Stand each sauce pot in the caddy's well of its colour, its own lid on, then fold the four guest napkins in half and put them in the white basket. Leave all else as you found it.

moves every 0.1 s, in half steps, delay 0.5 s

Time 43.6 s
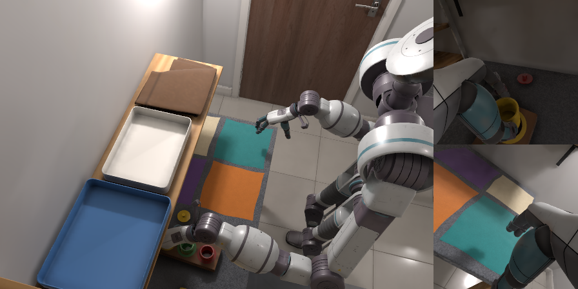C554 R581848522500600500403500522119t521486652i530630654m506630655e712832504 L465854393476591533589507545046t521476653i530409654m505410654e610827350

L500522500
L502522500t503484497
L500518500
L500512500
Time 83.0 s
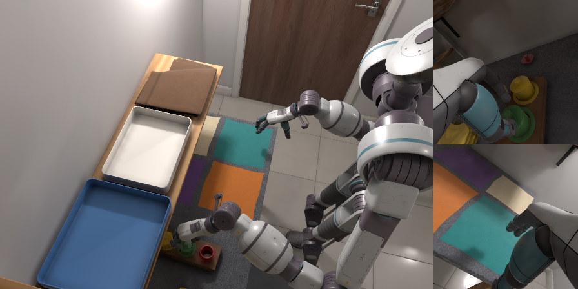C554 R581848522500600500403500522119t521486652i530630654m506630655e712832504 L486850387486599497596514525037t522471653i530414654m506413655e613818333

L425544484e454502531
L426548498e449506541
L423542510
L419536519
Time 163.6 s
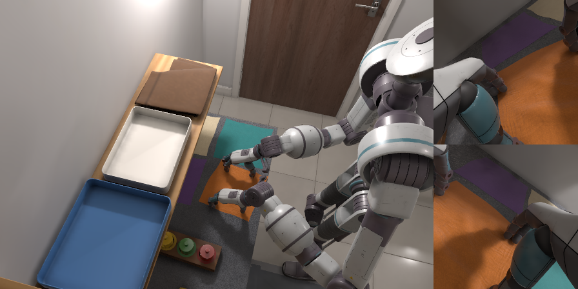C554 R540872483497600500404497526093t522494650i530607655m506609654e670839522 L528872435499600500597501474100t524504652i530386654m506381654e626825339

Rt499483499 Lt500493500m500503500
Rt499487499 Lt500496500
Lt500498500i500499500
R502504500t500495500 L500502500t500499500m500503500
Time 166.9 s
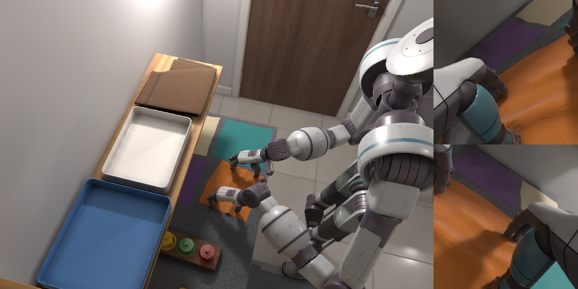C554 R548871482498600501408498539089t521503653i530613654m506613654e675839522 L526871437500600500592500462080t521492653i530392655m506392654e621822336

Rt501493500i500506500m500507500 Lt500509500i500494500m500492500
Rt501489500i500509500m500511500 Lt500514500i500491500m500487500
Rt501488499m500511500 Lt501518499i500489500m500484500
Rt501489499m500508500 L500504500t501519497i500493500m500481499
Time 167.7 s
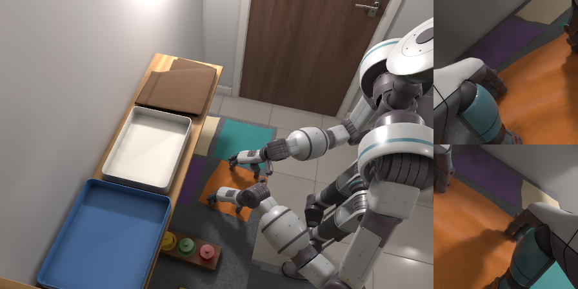C554 R547871482499600500408499539100t521499654i530619654m506619654e674839522 L526872437500600500592500462093t521499653i530386655m506386654e621822336

Rt500513503i500491502m500495501 Lm500509502
Rt500517503i500490502m500493501 Li500497499
Rt500509501i500497500m500497500 Li500502501m500504501
Rt500508501 Lt500494502i500506502m500504501
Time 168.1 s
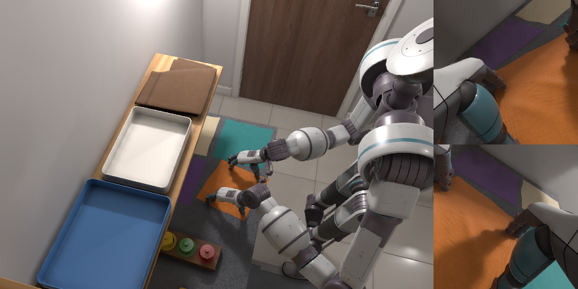C554 R547872482498600500408498539113t522491653i530622654m506627654e674839522 L526872437499600500592501462119t522518650i530376655m506365653e621822336

Rm500499500 Lt500491502i500509502m500506500
Rt500505501 Lt500493502i500506501m500505500
Rt501503500i500501500m499500500 Lt500497501i500501500m500503500
Rt500502500i500502500
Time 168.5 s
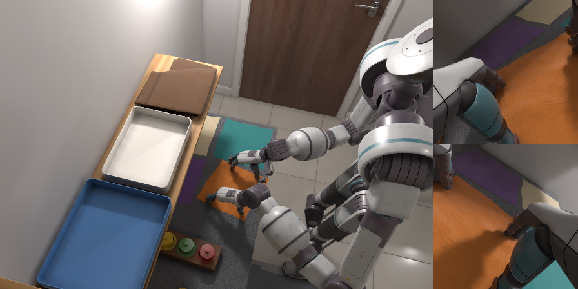C554 R548871481499600500408499539103t521495654i530614656m506622655e675839522 L526872437499600500592501462119t521512652i530371654m506369654e621822336

Rt500501500m500501500 Lt501500500
hold
Li500499499
Rt500501500i500502499
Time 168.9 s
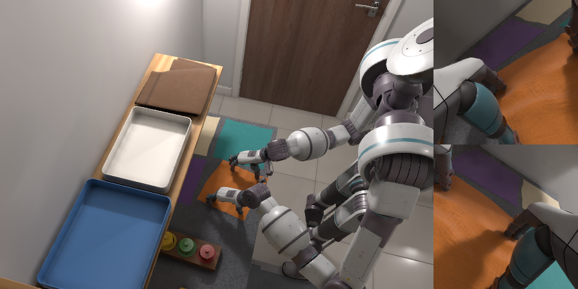C554 R548871481499600500408499539101t521496654i530614655m506620655e674839522 L526872437499600500592501462111t521508653i530379656m506374654e621822336

hold
R500502502 L500500500t500499500
R500496502 L500494500
R500488500t501500500i500504500 L498486500i500501500
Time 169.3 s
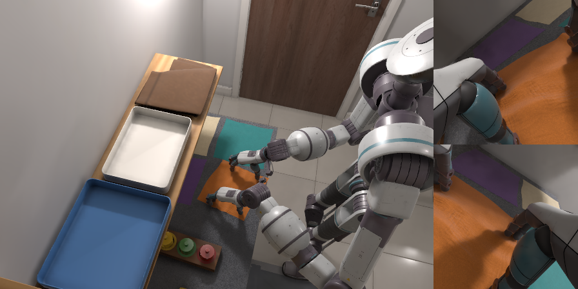C554 R548871482498600500408499539103t521495653i530616655m506621655e675839522 L526872437499600500592501462112t521509653i530378656m506374654e621822336

R500482500t500499500m500501500 L498482500t500502500i500497500
R500480500 L500482500t500503499i500496500m500499500
R500486500 L502484500i500496499
R500490500 L500488500
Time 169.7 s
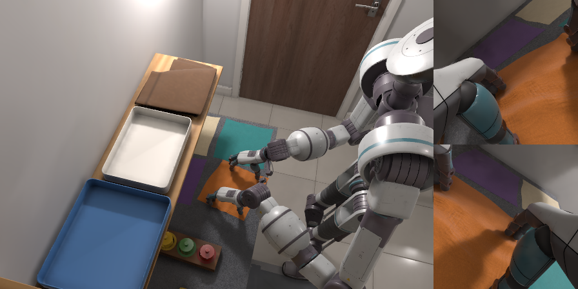C554 R548871482498600500408498539104t521495653i530618654m506621655e675839522 L527872437499600500592501462113t521509653i530377655m506374654e621822336

R500494500 L500494500
hold
hold
hold
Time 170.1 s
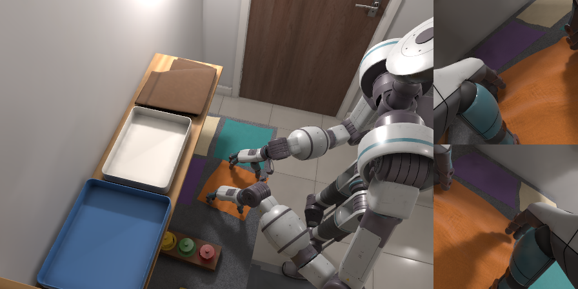C554 R548868482498600501408498539107t521494653i530622654m506622655e674839522 L526868437500600500592500462115t521509653i530374655m506374654e620822335

Rt500504500i500496500m500497500 Lt500493501i500497499m500504500
Rt500507500i500492500m500493500 L498502500t500490501i500501499m500507500
Rt500510500i500490500m500490500 Lt500488501i500504499m500510500
Rt500510500i500490500m500489500 Lt500489500i500504498m500511500
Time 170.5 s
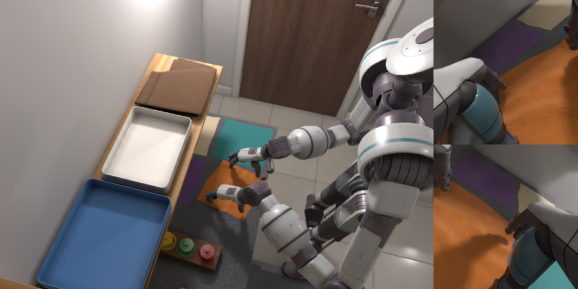C554 R547867482498600501408498538108t521494653i530622654m506622655e674839522 L526866437499600500592501462115t521511652i530378656m506373654e620821335

Rt500511500i500490500m500489500 Lt500489500m500511500
Rt500511500i500489500m500489500 Lt500489500i500504499m500511500
Rt500511500i500489500m500490500 Lt500489500i500507500m500511500
Rt500510500i500489500m500489500 Lt500490500i500510500m500511500
Rt500509500i500495500m500495500 Lt500491500i500510500m500511500
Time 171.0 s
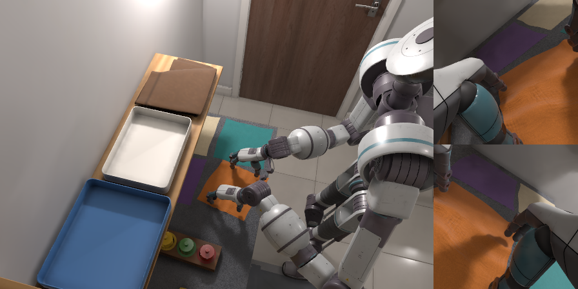C554 R547867482498600501408498539090t522502653i530613654m506613655e674839522 L526867437499600500592500462097t521499654i530383657m506382654e620821335

Rt500502500i500496500m500495500 Lt500499500i500510500m500505500
Rt500502500 Lt500499500i500510500m500505500
Rm500498500 Lt500498500i500505500
Rt500507499i500495499m500497499 Li500505500
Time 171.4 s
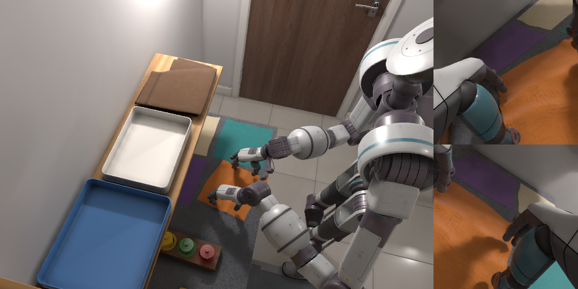C554 R547867482498600501408498539063t522516653i530599655m506600655e674839522 L526867437499600500592500462073t521486653i530389655m506396654e620821335

Rt500502500i500499500m500499500 Lt500499500i500502500
Ri500501500 Lt501493499i500506499m500503499
Rm500501500 Lt500499500i500501500m499500500
R500502500t500499500 Lm500499500
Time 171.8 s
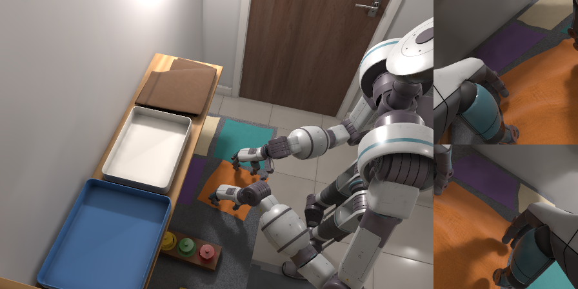C554 R547867482498600501408498539053t522521653i530594655m506594655e674839522 L526867437499600500592500462058t521481653i530402655m506405654e620821335

L498502502
R500502498 L496502504
R500502498 L496502504
L496502504502502502500
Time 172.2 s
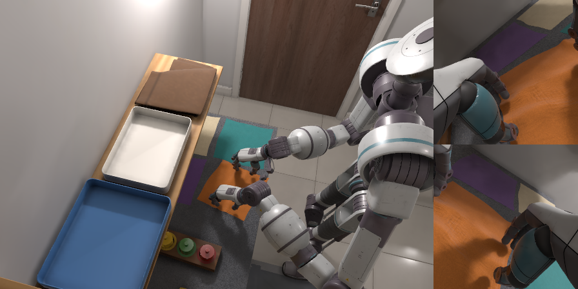C554 R547867482498600501408498539049t521524653i530592654m506593655e674839522 L526867437499600500592500462049t522477653i530407654m506407654e620821335

R500502500 L494502503
R500502500 L494502503
R500502500 L496502504
R500502498500502500500 L496502504
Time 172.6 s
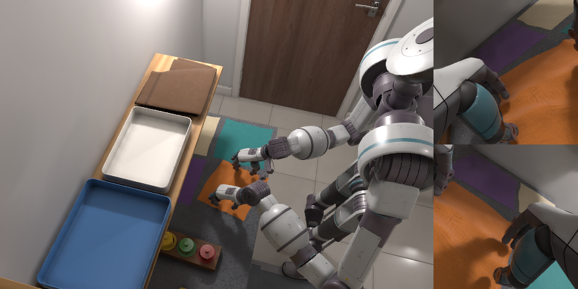C554 R547867481498600501408498539050t521523653i530593654m506593654e674839522 L526867437499600500592500462052t521478653i530406655m506406654e619822336

R500502498 L496502504
L496502502
R500502500
hold
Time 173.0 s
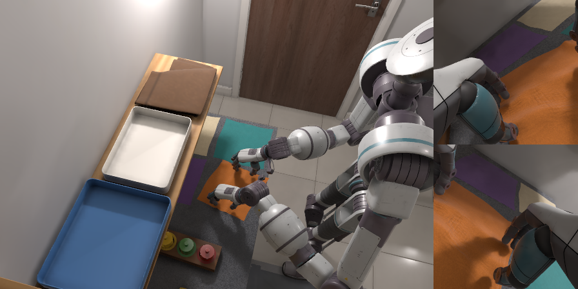C554 R547867481498600501408498539050t521523653i530593654m506593654e674839522 L524867438499600501592502461052t521478653i530406655m506406654e619822336

hold
hold
R498508500 L500508500
R498516502500500498500 L500518500
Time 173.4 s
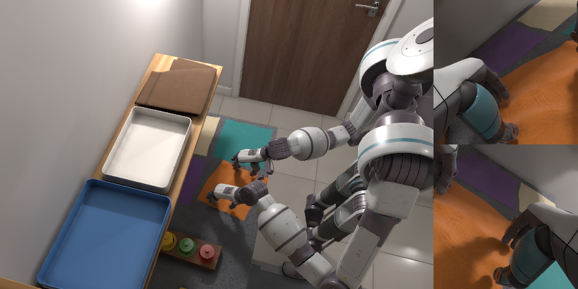C554 R547868481498600501408498539050t521523653i530593654m506593654e674839521 L523868438499600501592502461052t521478653i530406655m506406654e618822337

R498518502 L500520500
R498514500 L500514502
R500510498 L500510502
R502508500 L500508500e496498496
hold
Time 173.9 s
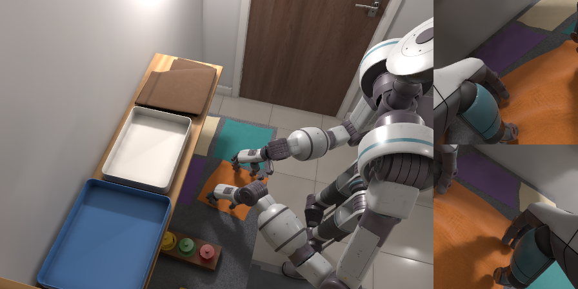C554 R547869481498600501408498539050t521523653i530593654m506593654e674839521 L523869438499600501592502461052t521478653i530406655m506406654e618822337

R500508500 L500508498
hold
Rt500498500
Rt500500501i500499500m500499500 Lt501499500i500502500m500501500
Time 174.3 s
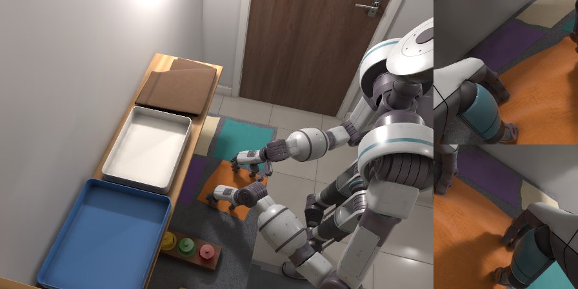C554 R547871481499600501408498539049t521523653i530593654m506593654e674839521 L523871439499600501592502461052t521478653i530406655m506406654e619823338

Rt500504500i500496500m500495500 Lt500496500i500505500m500504500
Li500505500
Rt500504500i500496500m500495500 Lt500496500i500505500m500504500
Rt500504500i500496500m500495500 Lt501496500i500506500m500504500
Ri500496500m500495500 Lt501496500m500504500
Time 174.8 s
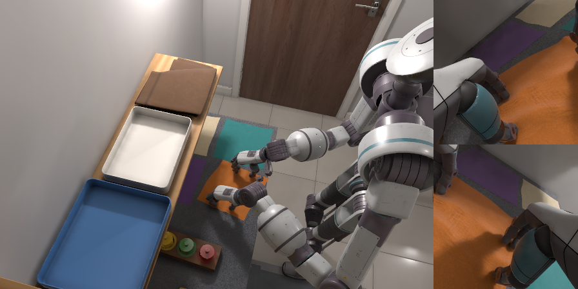C554 R547871481499600500408499539049t521524653i530593654m506593654e674839521 L523871438499600501592501461051t521477653i530406655m506406654e618822337

Rt500505500i500496500m500495500 Lt501495500i500506500m500504500
Ri500496500m500495500 Li500506500m500504500
Rt500506500i500496500m500495500 Lt500494500i500506500m500504500
Rt500506500i500496500m500495500 Lt500493500i500506500m500504501
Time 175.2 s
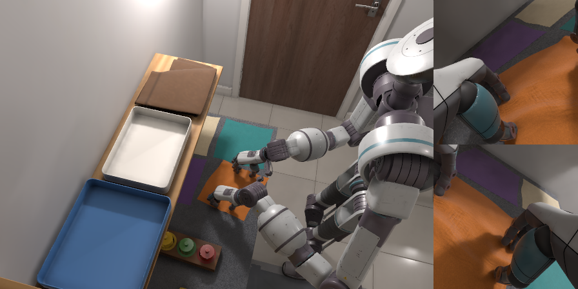C554 R548871481499600500408499539042t521525653i530589654m506587654e674839521 L524871438500600501592501461044t521475653i530412655m506410654e618822337

Rt500507500i500496500m500495500 Li500506500m500504501
Rt500508499i500496500m500495500 Lt501492500i500506500m500505500
Rt500508499i500496500m500495500 Lt501491499i500507499m500506499
Rt500508499i500496500m500495500 Lt501491499i500507499m500506499
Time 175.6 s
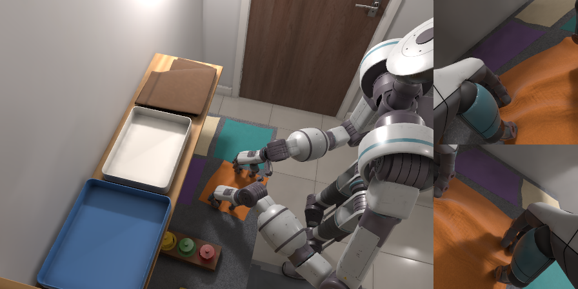C554 R548871481499600500408499539036t521526653i530584654m506581654e674839521 L524871438500600500592501461038t521475654i530419655m506415654e618822337

Rt501508500i500496500m500495500 Lt500490499i500506500m500505500
Ri500495500m500495500 Li500504500m500504500
Rt501508500i500495500m500495500 Lt500492499i500505500m500504500
Rt500509499i500495500m500495500 Lt500492499i500506500m500505500
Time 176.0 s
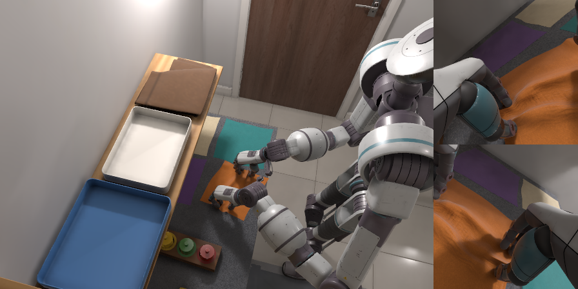C554 R548871481499600500408499539028t521529654i530579654m506575654e674839521 L524871438499600501592501461029t521473654i530426655m506421655e618822337

Rt500509499i500495500m500495500 Lt501492499
Rt500509499i500495500m500495500 Lt501492500i500505499m500505500
Rt500509499i500495500m500496500 Lt501492500m500505500
Rt500509499i500494500 Lt500492500m500505500
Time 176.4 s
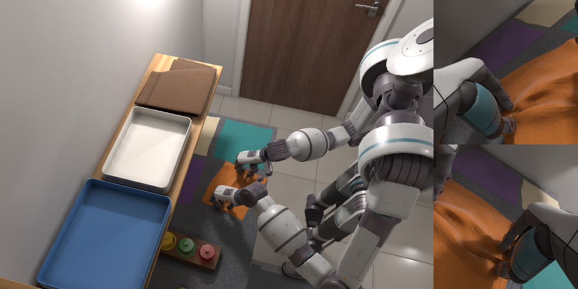C554 R548871481499600500408499539018t521533654i530574655m506569655e674839521 L524871438499600501592501461017t521467654i530433655m506427654e618822337

Rt500509499i500494499 Lt500491499m500505500
Rt500509499i500494499 Lt500491499m500506499
Rt500509499 Lt501490497i500505498m500503498
Rt500510499 Lt502479493i499512495m500507496
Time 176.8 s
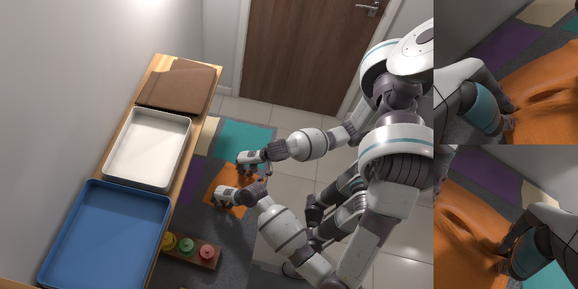C554 R548871481499600500408499539007t521538654i530568655m506562655e674839521 L524871438499600501592501461007t521462654i530438655m506432655e618822337

Rt500506499 Lt504468488i499519492m501510495
Rt502517495i499489496m500495498 L498508500t504466486i499521490m501509495
Rt503528489i498482492m501491495
Rt504536485i498477490m501489494 Li500522490
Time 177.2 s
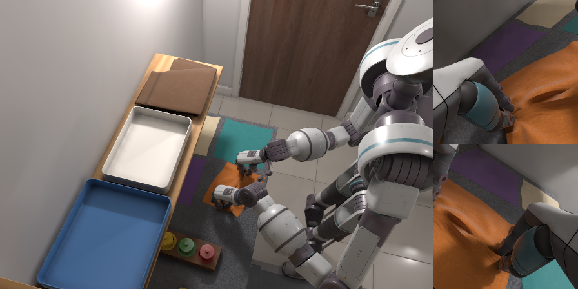C554 R547871481499600500408499539000t521542654i530564655m506561655e674839521 L523871438498600501592502461000t521458654i530439655m506436655e618822337

Lm500506497
hold
Lt505468487
hold
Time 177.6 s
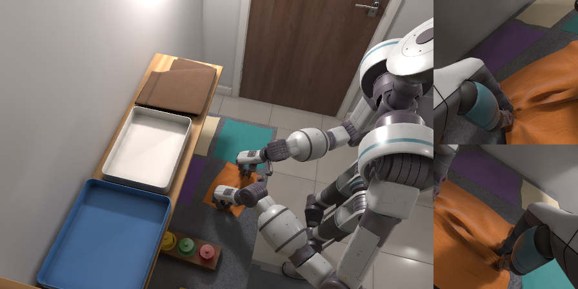C554 R547871481499600500408499539000t521544655i530563655m506560654e674839521 L524871438498600501592502461000t520456654i528438655m507440653e618822337

hold
hold
R500504502 L498502500
R500496502 L498496500
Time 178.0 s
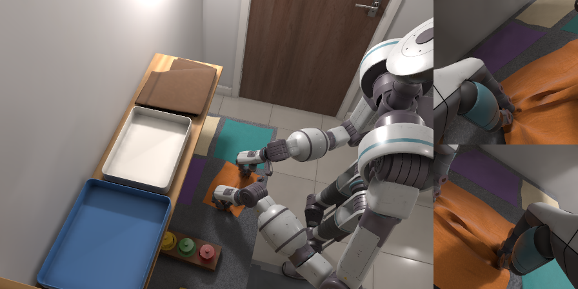C554 R547871481499600500408499539000t521546654i530560654m506559654e674839521 L524871438498600501592502461000t520454653i531440654m506440652e618822337

R498482502e493498507 L498482500
R498466502 L498466498m500506497
R496454502500498502500 L502452496
R494454501502498502500 L509452495500498502500t506475489
R488450503502498504500 L509450495502496504500i498518491
R485452504502496504500 L509450493502496504500t505481493i498511494m501503498
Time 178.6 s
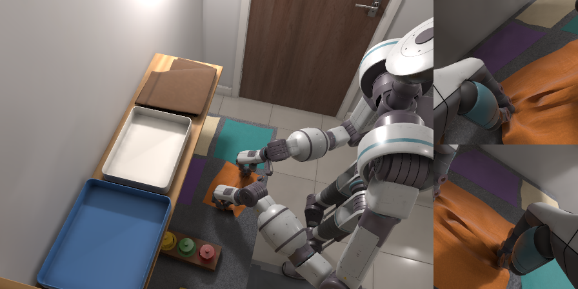C554 R547870481499600501408499539000t521546654i530560654m506558654e674839521 L523871438499600501592501461000t519448651i530442653m506440652e618822337

R485452504502494504500 L509450491502496504500i499511494
R487450505502494504500e472498513 L509450493502494504500t506476490i499515492m501505497
R490450503502494504500e472498515 L509452495502492504500t506479491i499514493m500505497
R488450501504492504500 L507450495502492504500t503487494i497508496m500503498
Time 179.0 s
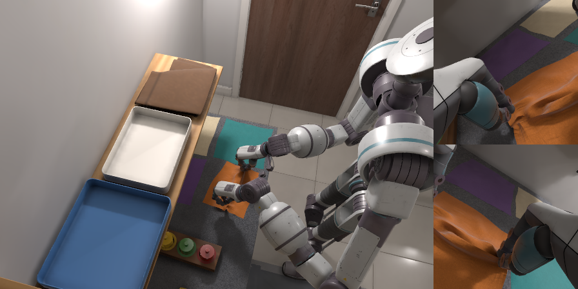C554 R546860482497600501408496538000t521546654i530560654m506558654e671839522 L524860438497600501592503462000t518448651i531441654m506440653e617821335

R490450499503490506500 L507448495502490504500t502494497i497502498m499500500
R490450499501490506500 L507450493501488506500t502502500i500499500m499498501
R492456499502490504500 L505456494501490506500t501505501i501497501m499497502
R492462499502490504500 L504462496502490504500e498502504
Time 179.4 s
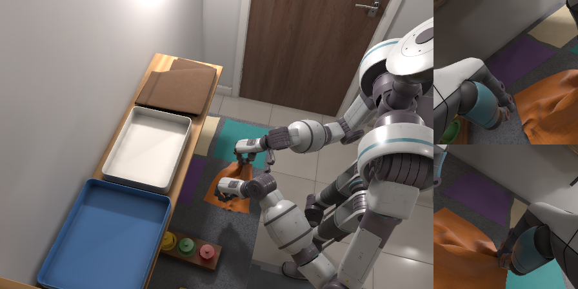C554 R542849483493600502406493534000t521546654i530559654m506558654e666839523 L526849436493600502594507466000t520446651i533441653m506439653e618820334

R494472499502492504500 L502474496500492504500
R496484500500496502500 L500486498500496502500t501497498i500503499m500501499
L502496498500498500500t503485494i499510495m501505497
Lt504475489i498517492m501509495
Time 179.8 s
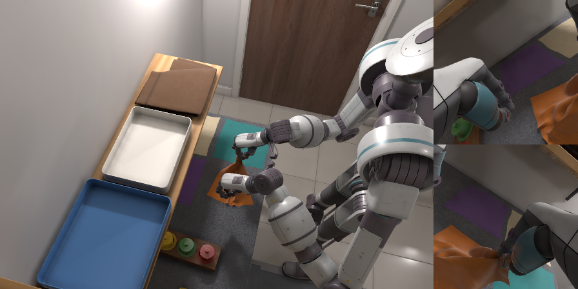C554 R540838483489599503405488528000t520546654i530559654m506558654e661839526 L527838435489599503596512473000t519448651i531437654m505438653e619821334

R500500500 Lt503479492i498514494m501507497
Lt502489496i497508497m501503499
R500500500 Lt501499500i496500500m501501500
Lt501506501i498497501m500499500
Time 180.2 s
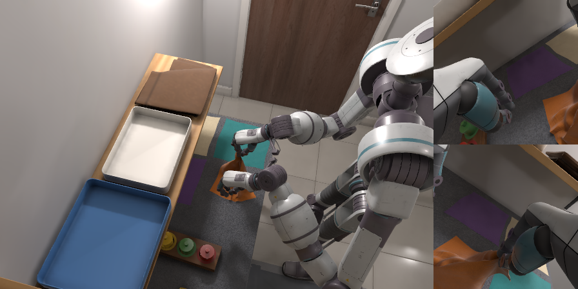C554 R539833482486599503404486523000t520546654i530559654m506558654e658838528 L527833435486599503596514477000t520450651i532437654m505436654e619821335

Lt500508502i500496502m500498501
L500500500t500508502
hold
Lt501496499i499504498m500502499
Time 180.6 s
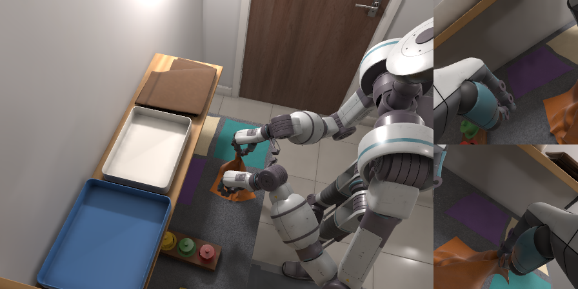C554 R539833482486599503404486523000t520546654i530559654m506558654e658838528 L527833434486599503596514478000t519444649i533440653m505438654e619821335

Lt503483494i498512494m501506497
Lt505474489i498517491m501509495
Lt504481492i498512494m501506496
Lt502490496i497505498m500504498
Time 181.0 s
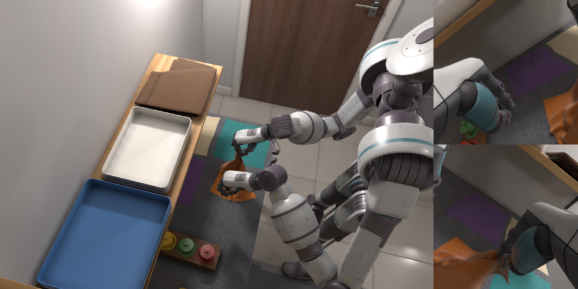C554 R539833482486599503404486523000t520546654i530559654m506558654e658838528 L527833434486599503596514478000t519451651i532435655m505436655e619821335

R500502500500498500500 L500502502t501500500i496498501m500498500
R502504502 L502506502t500522504i499479505m498481503
R503506508 L503510506500500498500t500536505i502459505m497459504
R505510513 L505516509498500496500t500542504i501453503m500463502
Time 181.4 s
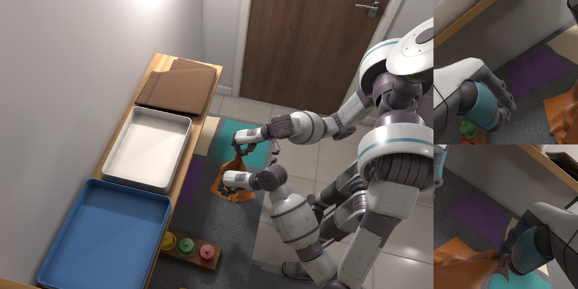C554 R539833482486599503404486523000t520546654i530559654m506558654e658838528 L527833434486599503596514478000t520443648i536443651m505438653e619821335

R504516515498500498500 L507522513t500533501i500472499m502480499
R506520515498498496500 L508526515498498496500t501519499i497487497m503490497
R506520517 L508528515498498496500
R506518519500500496500 L508526515498498496500t501502500i498498499
